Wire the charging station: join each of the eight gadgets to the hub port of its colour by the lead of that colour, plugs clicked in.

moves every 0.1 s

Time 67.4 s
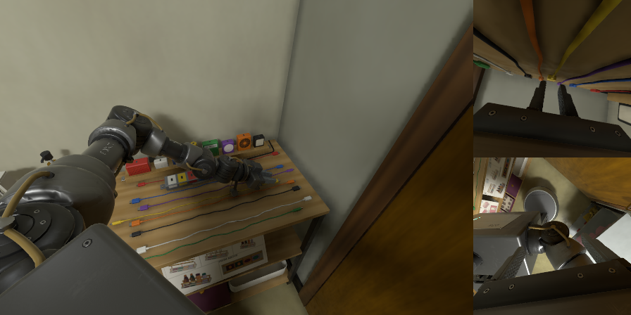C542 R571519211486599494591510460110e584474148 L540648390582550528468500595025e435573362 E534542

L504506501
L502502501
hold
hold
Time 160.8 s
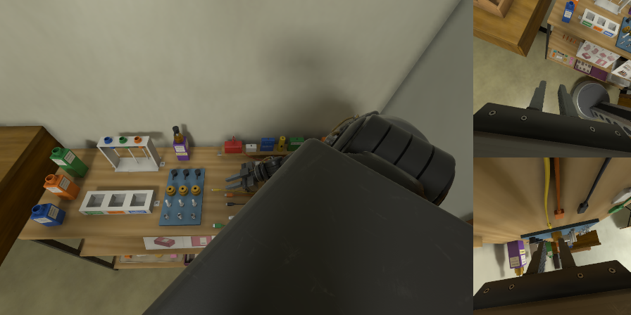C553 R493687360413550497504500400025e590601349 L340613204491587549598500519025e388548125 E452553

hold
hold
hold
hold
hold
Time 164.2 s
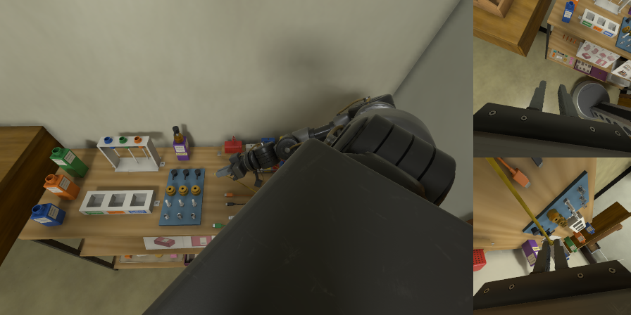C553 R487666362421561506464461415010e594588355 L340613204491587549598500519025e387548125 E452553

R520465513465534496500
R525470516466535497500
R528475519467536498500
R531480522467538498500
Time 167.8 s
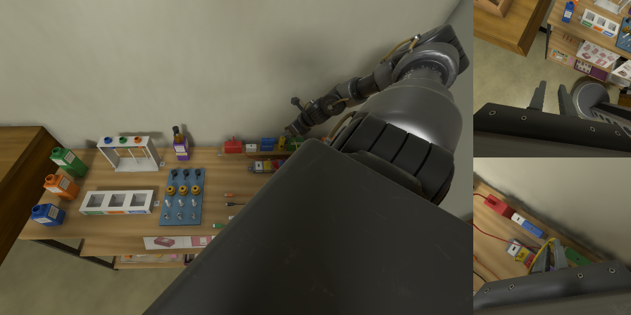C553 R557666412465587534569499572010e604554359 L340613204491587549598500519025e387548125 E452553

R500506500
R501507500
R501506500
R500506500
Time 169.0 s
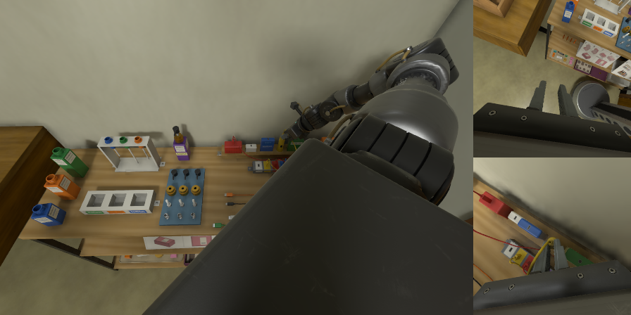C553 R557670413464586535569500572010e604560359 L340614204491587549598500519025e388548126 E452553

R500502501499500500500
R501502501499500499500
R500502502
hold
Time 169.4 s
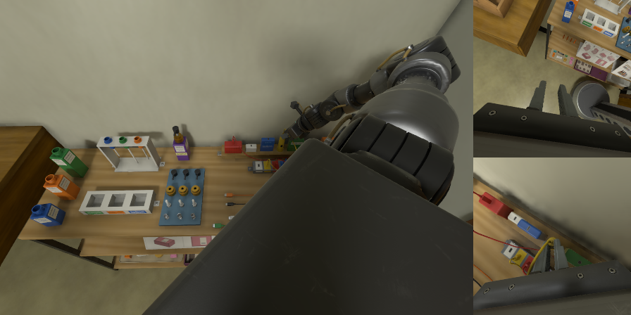C553 R557670413464586535569500572010e604559358 L340613204491587549598500519025e387548124 E452553

hold
hold
R500500500499500499500
R500499500
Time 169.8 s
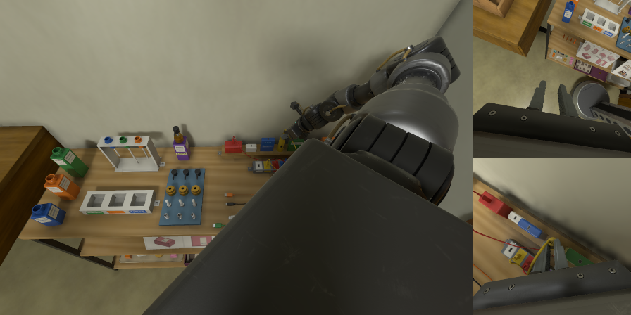C553 R557670413464587535569499572010e604559359 L340613204491587549598500519025e387548125 E452553

hold
hold
hold
hold
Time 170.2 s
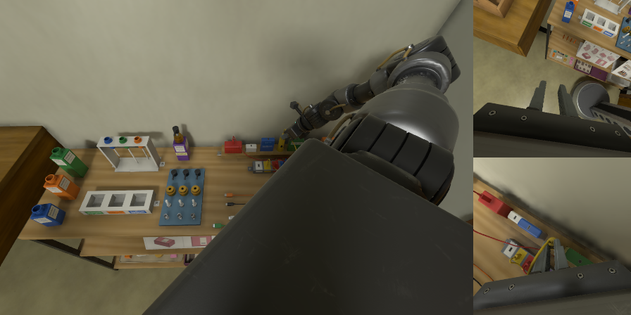C553 R557670412465587535569499572010e604559359 L340613204491587549598500519025e387548125 E452553

R501499500500500500516
hold
hold
hold
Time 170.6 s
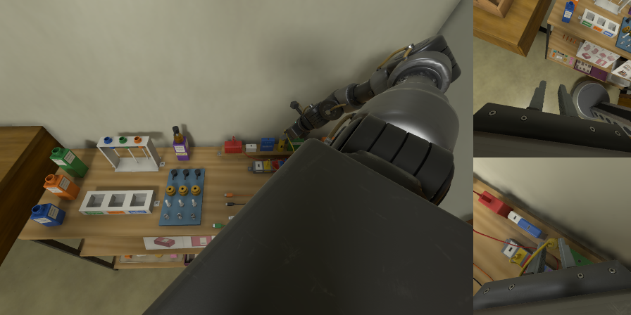C553 R557670412465587535569499572026e604558358 L340613204491587549598500519025e387548124 E452553

R500498499
R501492498
R503483496
R503470490
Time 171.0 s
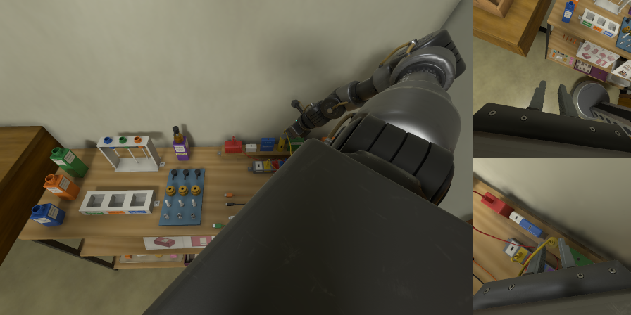C553 R558667411465587535569499572026e604555359 L340613204491587549598500519025e387548124 E452553

R500460483501496500500
R491463474505482498500
R483476466509468496500
R479490467514459495500
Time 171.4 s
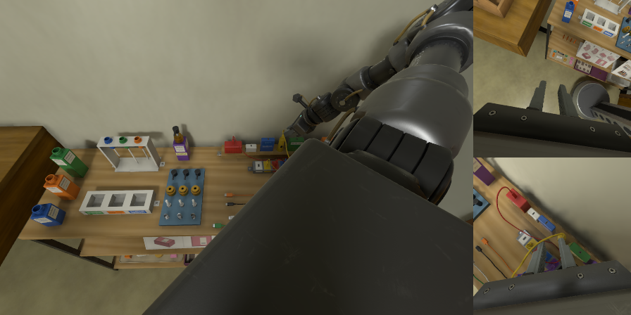C553 R555654402460586532552492585026e604539359 L340613204491587549598500519025e387548125 E452553

R480499472517456494500
R481504476518456494500
R481506477519457495500
R480508476521457496500
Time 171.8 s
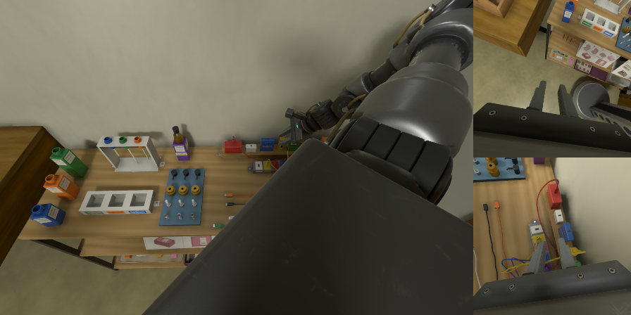C553 R547654391449583525494468594026e604539359 L340613204491587549598500519025e387548124 E452553

R480509477523458497500
R480509477524458497500
R480509478525459498500
R480510478526460499500
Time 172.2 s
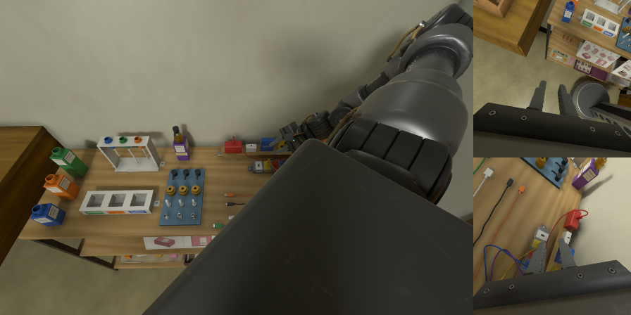C553 R539658382440578519445443561026e605546359 L340613204491587549598500519025e387548125 E452553

R480510478527460499500
R481510478529461500500
R481510479529462501500
R481511478530463502500
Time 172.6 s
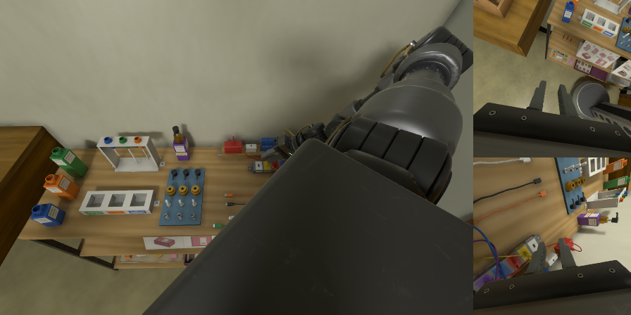C553 R532661375432572514428431508026e606555358 L340613204491587549598500519025e387548125 E452553

R481511480531464502500
R481512479533465503500
R481513480533466504500
R481514481534467505500
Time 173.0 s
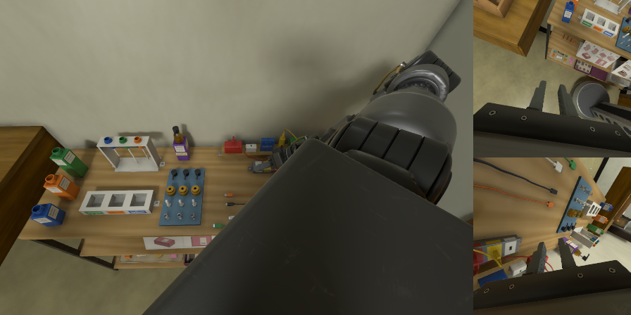C553 R523667365423564507446442439026e606566355 L340613204491587549598500519025e387548125 E452553

R482515482535468505500
R482516483535469506500
R482518484534471506500
R481523485530476507500
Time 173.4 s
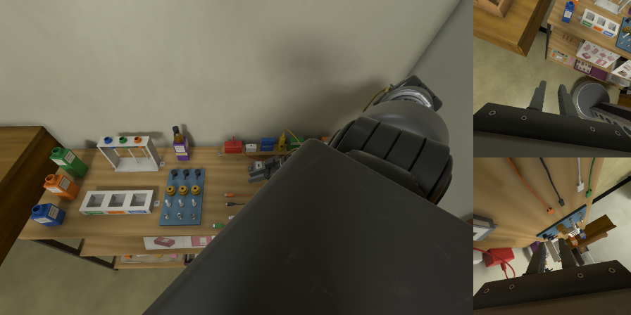C553 R516673359417555501484478404026e604579352 L340613204491587549598500519025e387548125 E452553

R480529486524482506500
R483530491513490504500
R487527495505496502500
R492521498
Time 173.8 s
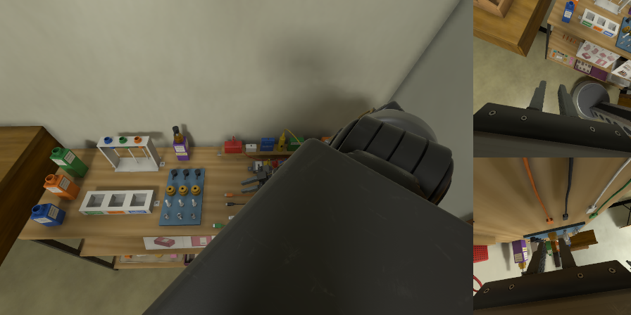C553 R509684355413550498502500400026e599593348 L340613204491587549598500519025e387548125 E452553

R495514499
R498507500
hold
hold
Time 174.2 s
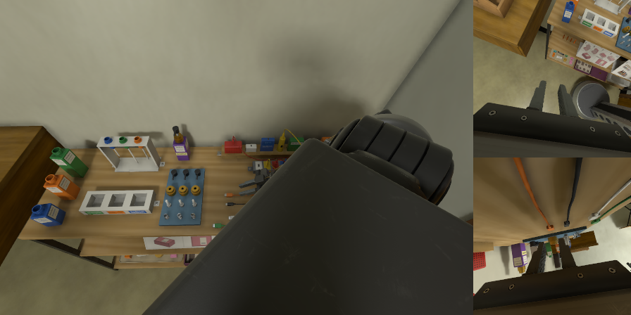C553 R508688354413550499502500400026e597597347 L340613204491587549598500519025e387548125 E452553

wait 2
R494504501
R488508500
R481513500500501500500
R479516500
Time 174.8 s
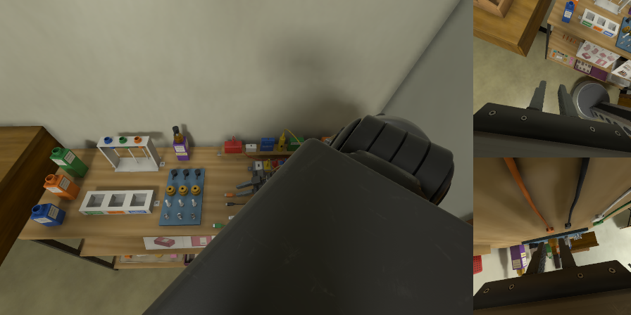C553 R504691354413550499501500400026e594600346 L340613204491587549598500519025e387548125 E452553

R480517500
R485515500
R490511500
R495507500
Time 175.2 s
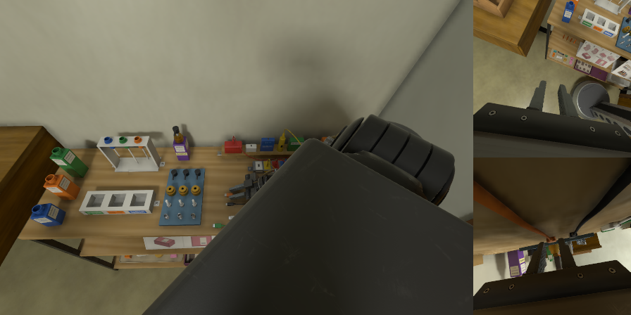C553 R497697354413550499501500400026e589607344 L340613204491587549598500519025e388548125 E452553

R498503500
hold
hold
R500501500500500500475
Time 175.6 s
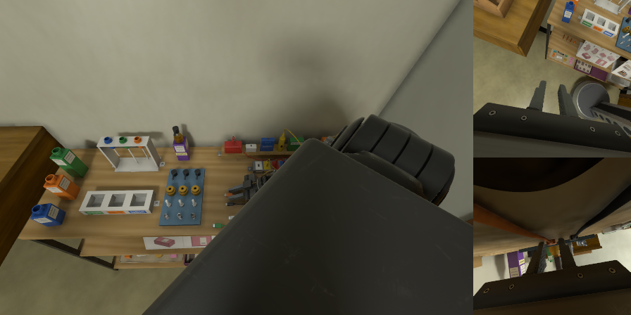C553 R496698354413550499501500400026e588608344 L340613204491587549598500519025e387548125 E452553

hold
hold
hold
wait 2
R500493499
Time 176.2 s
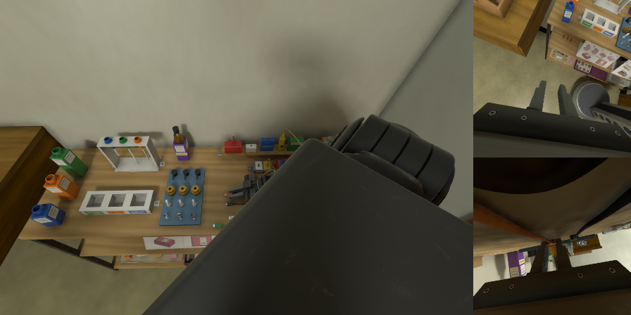C553 R496698354413550499501500400016e588608344 L340613204491587549598500519025e387548125 E452553

R502483499
R504467501499501499500
R506455501497502498500
R510444502488507496500
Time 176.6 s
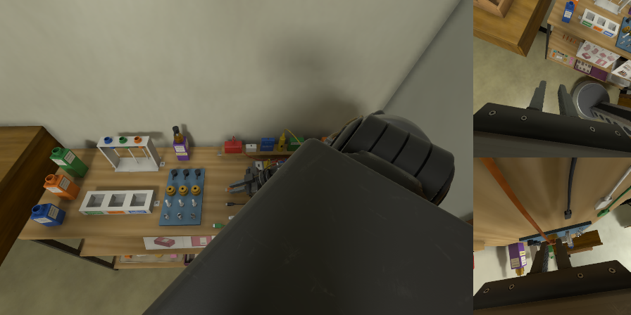C553 R498684354414552500498497400016e594599348 L340613204491587549598500519025e387548125 E452553

R515441502479513495500
R522444506470520494500
R530453508465524493500
R538463513462527493500
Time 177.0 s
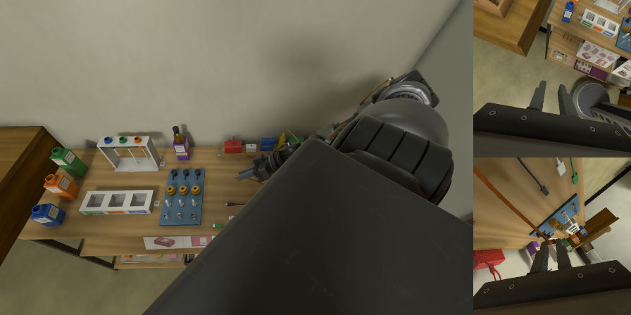C553 R508663357420560500469459414016e603575355 L340613204491587549598500519025e387548125 E452553

R545473515462528493500
R550484518463529493500
R553492519464530493500
R554498520465532492500
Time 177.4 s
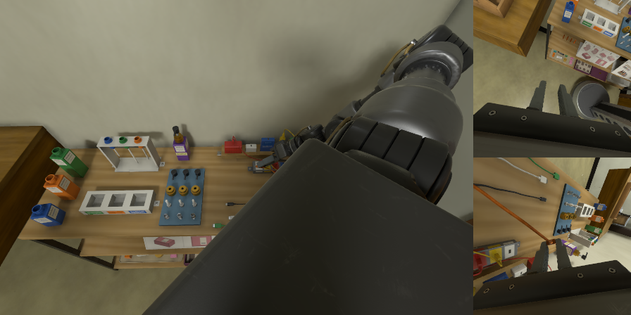C553 R528657364426567499438431463016e605553358 L340613204491587549598500519025e387548125 E452553

R554502520466532492500
R554504521467533492500
R555505520468535492500
R555505520469536492500
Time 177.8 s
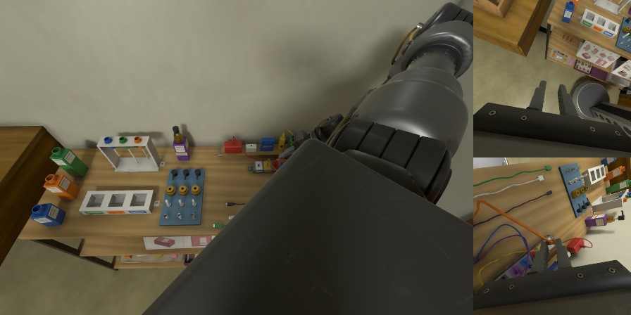C553 R550658372434575500428436527016e605544359 L340613204491587549598500519025e387548125 E452553

R555504520469536492500
R554504520470536493500
R555505521471537492500
R554507520473538492500
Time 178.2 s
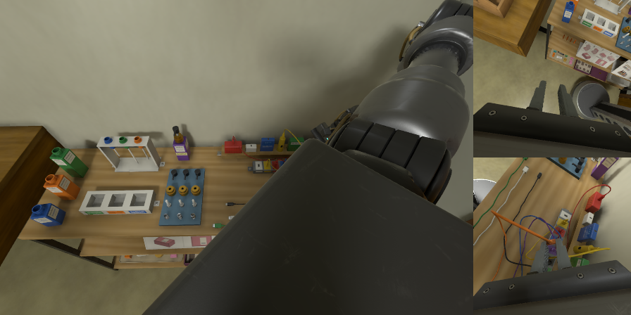C553 R572660380442581499450465580016e605542358 L340613204491587549598500519025e387548125 E452553

R554511520474539492500
R552520519477536493500
R549528518480532493500
R538536513487522495500
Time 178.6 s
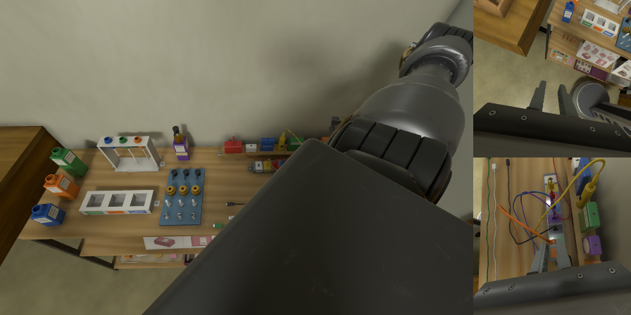C553 R592668388449586499492497600016e607550357 L340613204491587549598500519025e387548125 E452553

R525539509493512497500
R512538504
R505532502500501499500
R500523500
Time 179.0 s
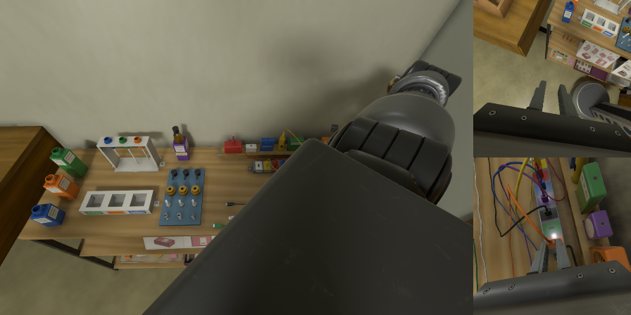C553 R597682389450587499498500600016e607568353 L340613204491587549598500519025e387548124 E452553

R500515500
R499507500
R500503500
hold
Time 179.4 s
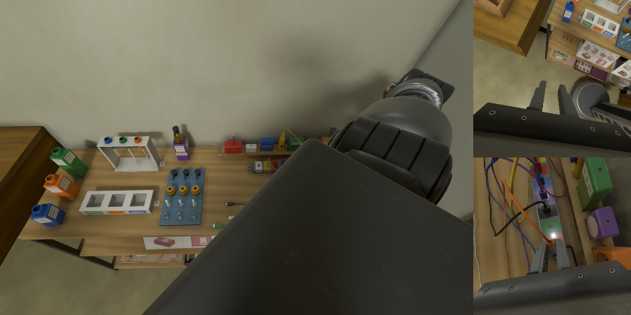C553 R597685390451587499498500600016e607572353 L340613204491587549598500519025e387548125 E452553

hold
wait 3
R500501500
R500503501
R500505501
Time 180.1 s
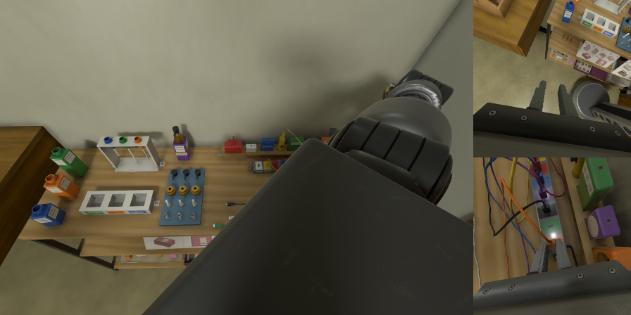C553 R597686390451587499498500600016e606573352 L340613204491587549598500519025e387548125 E452553

R500506501
R500506501
R500506500
R500506500
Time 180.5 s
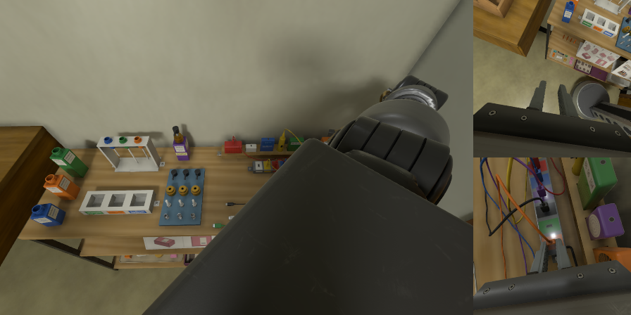C553 R597688390450587499498500600016e606576352 L340613204491587549598500519025e387548125 E452553

R500506500
R501508500
R501510500
R501510500
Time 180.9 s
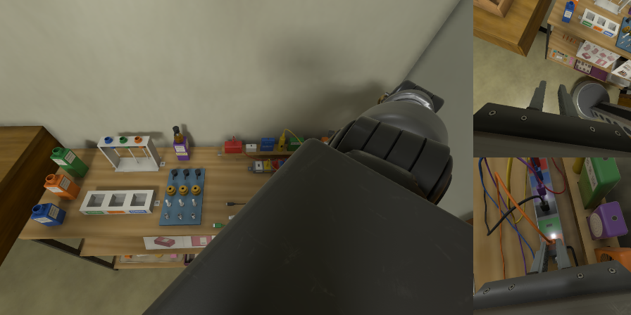C553 R597689390450587499498500600016e606579352 L340614204491587549598500519025e388548125 E452553

R500511500
R500511500
R500512500
R500515500
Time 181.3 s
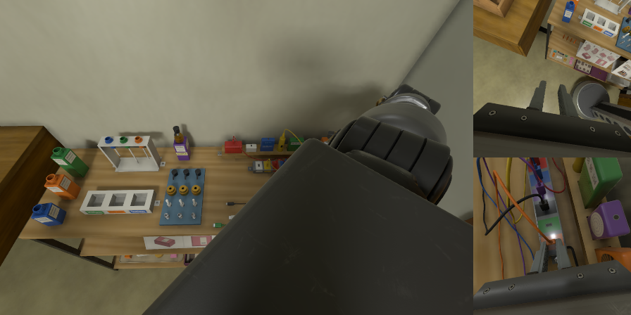C553 R598690391450586499498500600016e605581352 L340614205491587549598499519025e388548126 E452553

R500517500
R501503501
R501503501499501499500
hold
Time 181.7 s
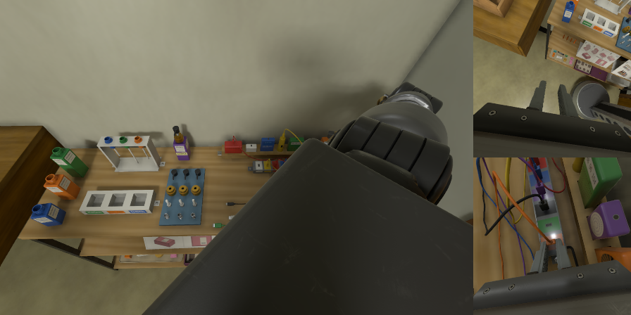C553 R597690390449586499498500600016e605580351 L340613204491587549598500519025e388548124 E452553

hold
hold
hold
R501501500500500499500
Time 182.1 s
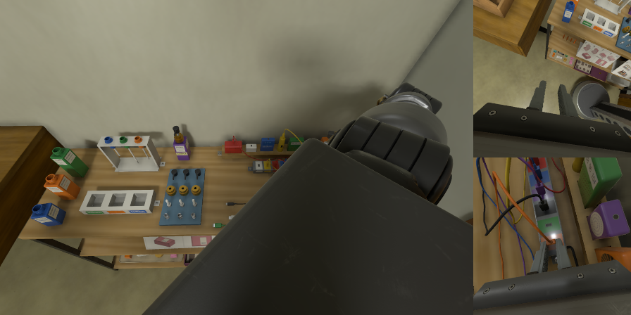C553 R597690390450587499498500600016e605580351 L340613204491587549598500519025e388548125 E452553

R501499500
hold
hold
hold
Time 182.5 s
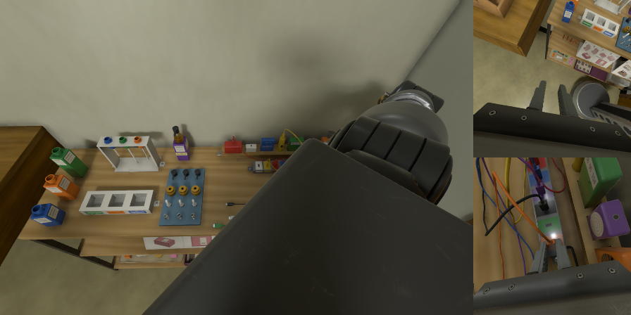C553 R597690390450587499498500600016e605579351 L340613204491587549598500519025e387548124 E452553

R500498500
R501497500
hold
hold
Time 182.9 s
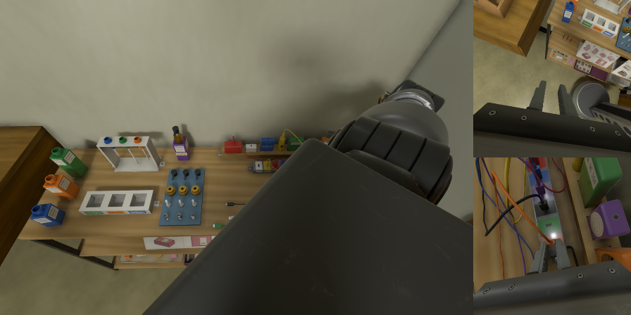C553 R597690390451587499498500600016e605578351 L340613204491587549598500519025e387548124 E452553

hold
R500499499
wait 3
R500500500500500500500
hold
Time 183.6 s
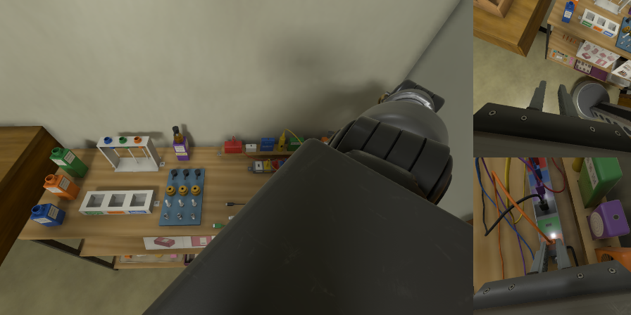C553 R597690390451587499498500600016e605578351 L340613204491587549598500519025e387548124 E452553

hold
hold
R500500500500500500510
R500500500500500500509
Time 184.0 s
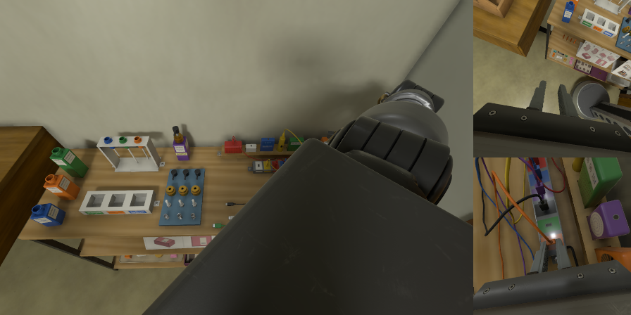C553 R597690390451587499498500600021e605579351 L340613204491587549598500519025e387548125 E452553

hold
R501494500
R503486500
R505472499
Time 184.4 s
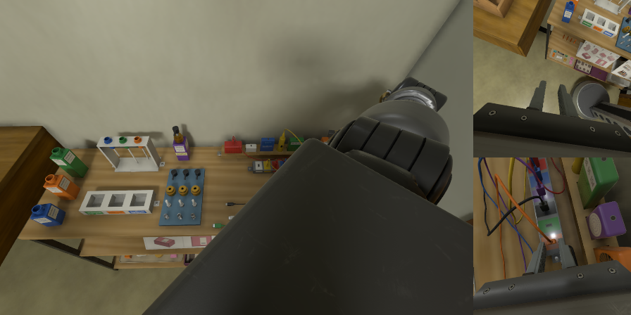C553 R597688390451587499498500600025e606576352 L340613204491587549598500519025e387548124 E452553

R505461497
R494455490504493502500
R476458481509483505500
R462468476516472507500
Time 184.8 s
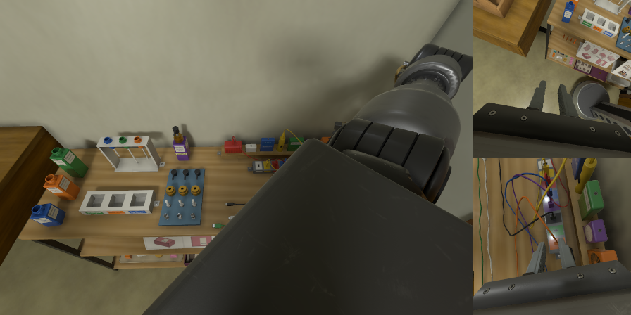C553 R595672386449586499489494599025e608557355 L340613204491587549598500519025e387548125 E452553

R458481476521465508500
R458493478524462508500
R459499479526462508500
R459501479527462508500
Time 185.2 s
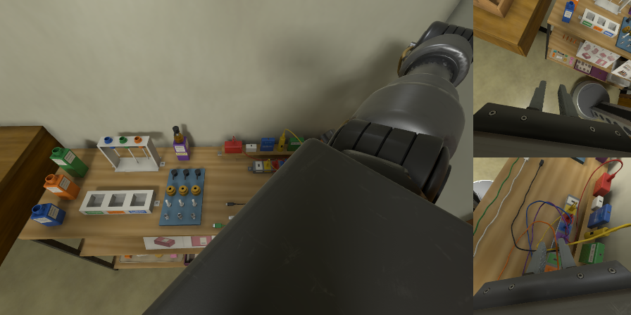C553 R580667378442581498451466580025e607550357 L340613204491587549598500519025e388548125 E452553

R459502479528464509500
R458502478529464509500
R459502479530465509500
R459502479531466508500
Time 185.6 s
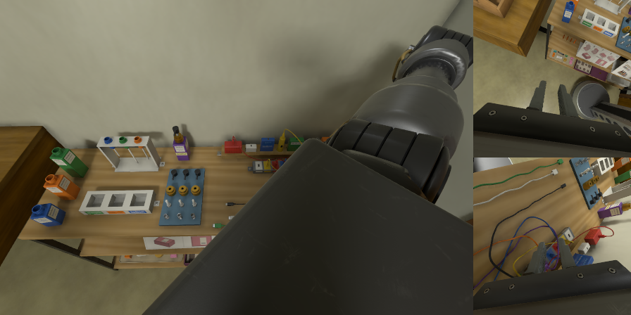C553 R564668370434575498428437529025e607553357 L340613204491587549598500519025e387548125 E452553

R459503479532466509500
R460502480532467509500
R459502479533468509500
R459502480534469509500
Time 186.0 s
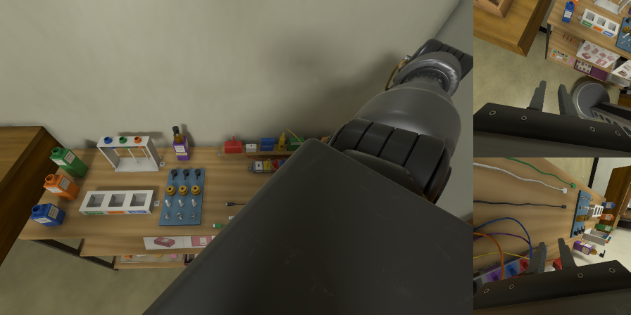C553 R545669360425567496440431459025e607559356 L340613204491587549598500519025e387548125 E452553

R459504479535470509500
R459505480536471509500
R460507480536472509500
R460511481536473509500
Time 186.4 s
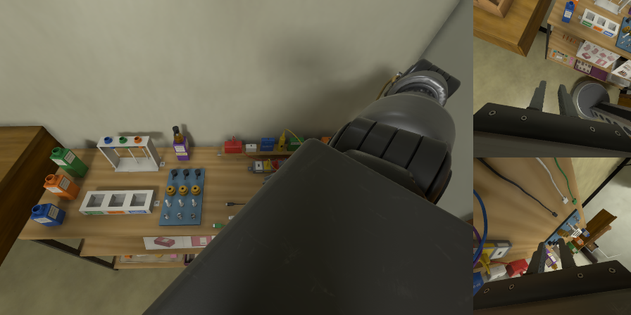C553 R529671352419559496474458413025e607570354 L340613204491587549598500519025e387548125 E452553

R461516481536475509500
R463521484530480508500
R467526487521486506500
R474529491512492503500
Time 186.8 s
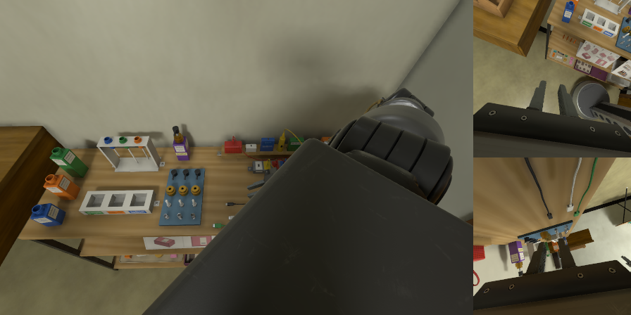C553 R515677346415552495502493400025e603586350 L340613204491587549598500519025e387548125 E452553

R483528495
R490522498
R494516499
R497509500
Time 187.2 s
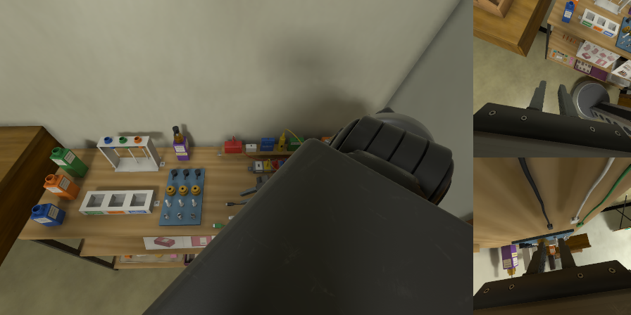C553 R509687344414551495506500400025e598596347 L340613204491587549598500519025e387548125 E452553

R499504500500500500500
hold
hold
hold
R495503500500500500496
